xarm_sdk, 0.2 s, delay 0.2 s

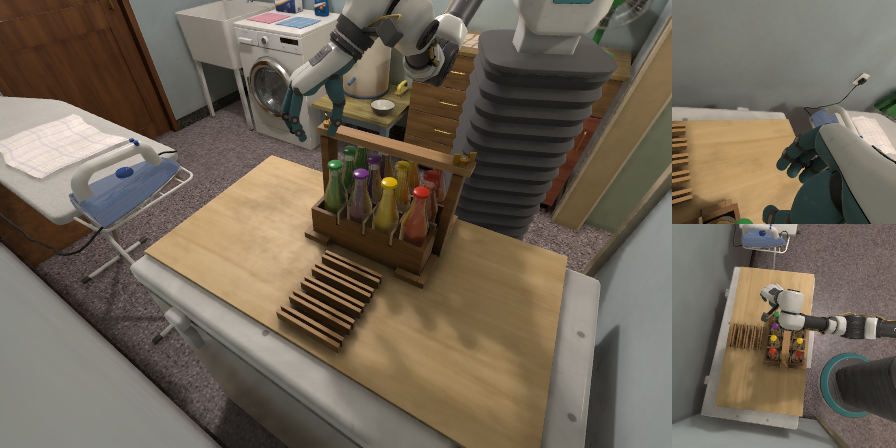R 579 -501 1136, 4 -2 -100, 46 -89 3, 38, tips 15 20 124, 21 74 125, 4 74 125, -13 75 122, -28 76 109. Base. Camera 1090 -345 1425, -69 -17 -70, -22 98 -3
arm.set_servo_cartesian([579.0, -501.5, 1135.9, 178.0, -1.3, 27.5])
arm.set_gripper_position(340)
arm.move_thumb(14.8, 20.5, 124.1)
arm.move_index(20.8, 73.9, 125.2)
arm.move_middle(3.9, 73.8, 124.9)
arm.move_ring(-12.6, 74.6, 121.9)
arm.move_little(-28.0, 76.3, 109.1)
base.move(0.0, 0.0, 0.0)

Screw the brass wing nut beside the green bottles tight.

arm.set_servo_cartesian([557.8, -475.6, 1083.3, 180.1, -0.3, 28.5])
arm.move_thumb(14.9, 20.0, 124.1)
arm.move_index(20.8, 74.1, 125.2)
arm.move_middle(3.9, 74.0, 124.9)
arm.move_ring(-12.7, 73.9, 121.9)
arm.move_little(-28.0, 76.1, 109.0)
base.move(-0.1, -0.1, 0.0)
